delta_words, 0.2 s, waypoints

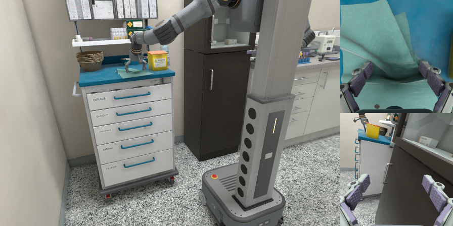R 598 273 1648, -99 7 9, 7 -26 96, 106. L -232 311 1361, -16 93 34, 91 0 42, 100. Camera 1297, -1 41 91, 100 3 0

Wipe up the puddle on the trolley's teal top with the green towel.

R right 0 L left 5 down 5 away 15 tipaway 0 close 2
